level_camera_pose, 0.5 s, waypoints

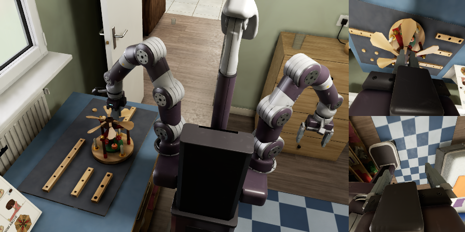R 633 870 895, 0 100 0, 98 0 -21, 94. L -224 905 1056, -2 100 5, -26 5 -96, 15. Base. Camera 1166, 3 65 76, 100 -5 0
R658718474500600500598500479094 L444726514498600505474505404015 B500500500

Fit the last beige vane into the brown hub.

L454711503498600505474505404015
